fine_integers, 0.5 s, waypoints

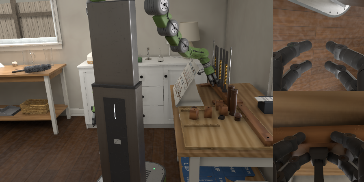R 571 -515 827, 13 -38 -92, 95 31 1, 38, tips 18 -27 147, 18 27 147, -18 20 144, -18 -20 144. L 76 287 607, -36 -2 -93, -88 -33 34, 20, tips 18 18 146, 18 -18 146, -18 -18 146, -18 18 146. Base. Camera -1359 -602 1402, 89 34 -31, 34 -94 -5
57090,-51505,82711,16378,22550,-3317,3780,1848,-2711,14666,1842,2669,14676,-1842,2007,14432,-1842,-1984,14431,7554,28712,60688,23565,-16687,-4206,2038,1843,1824,14634,1842,-1815,14637,-1842,-1842,14648,-1842,1836,14648,0,0,0

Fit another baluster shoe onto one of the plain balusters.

56603,-50311,84214,16378,22559,-3331,3791,1848,-2666,14660,1842,2710,14670,-1842,240,13717,-1842,-282,13702,7545,28745,60675,23561,-16687,-4184,2037,1843,1837,14637,1842,-1841,14645,-1842,-1868,14656,-1842,1863,14657,-17,-18,4
